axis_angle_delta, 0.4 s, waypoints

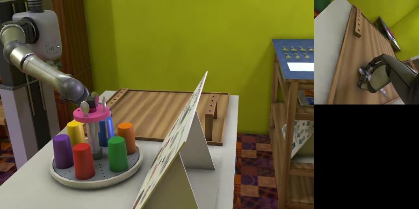R 581 -276 806, 0 3 -100, 34 94 3, 9, tips 14 23 90, 15 54 91, 5 36 58, -8 35 51. Base. Camera 1329 -1185 1336, -46 81 -37, 88 48 -4

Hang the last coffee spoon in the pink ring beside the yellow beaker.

position: -0.4 -1.4 4.0; rotation: 0.17 0.52 -0.84 8.6; gripper: 0.8; thumb: 0.0 0.0 -0.1; index: 0.0 -0.2 -0.1; middle: 0.0 0.0 0.1; ring: 0.0 0.0 0.0
